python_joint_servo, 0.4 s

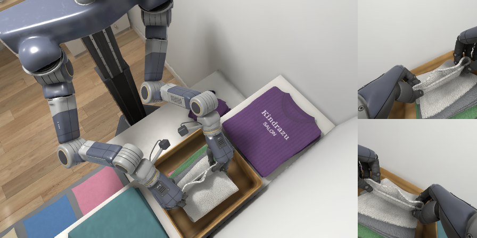R joints 25 57 -48 87 30 -70 35, 651 -94 511, 26 26 -93, 96 4 28, 3, tips 14 36 124, 20 55 126, 4 53 124, -13 48 122, -28 50 109. L joints -39 53 39 87 -17 -75 -4, 647 51 511, 27 -25 -93, -96 -2 -28, 1, tips 16 -37 125, 23 -53 126, 4 -53 126, -13 -47 122, -28 -49 109. Torso joints 811. Base. Camera 677 -123 1286, -30 22 -93, 59 80 0
right.servo_j([0.428, 1.001, -0.838, 1.518, 0.522, -1.219, 0.617])
right.gripper.move(0.003)
right.move_thumb(0.014, 0.036, 0.124)
right.move_index(0.020, 0.055, 0.126)
right.move_middle(0.004, 0.053, 0.124)
right.move_ring(-0.013, 0.048, 0.122)
right.move_little(-0.028, 0.050, 0.109)
left.servo_j([-0.679, 0.933, 0.684, 1.514, -0.300, -1.308, -0.063])
left.gripper.move(0.001)
left.move_thumb(0.016, -0.037, 0.125)
left.move_index(0.023, -0.053, 0.126)
left.move_middle(0.004, -0.053, 0.126)
left.move_ring(-0.013, -0.047, 0.122)
left.move_little(-0.028, -0.049, 0.109)
torso.move(0.811)
base.move(0.000, 0.000, 0.000)

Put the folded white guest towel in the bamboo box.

right.servo_j([0.476, 0.886, -0.873, 1.618, 0.377, -1.075, 0.617])
right.gripper.move(0.000)
right.move_thumb(0.017, 0.059, 0.115)
right.move_index(0.020, 0.042, 0.120)
right.move_middle(0.004, 0.049, 0.123)
left.servo_j([-0.728, 0.801, 0.699, 1.616, -0.204, -1.133, -0.080])
left.gripper.move(0.000)
left.move_thumb(0.018, -0.063, 0.115)
left.move_index(0.020, -0.039, 0.120)
left.move_middle(0.004, -0.045, 0.122)
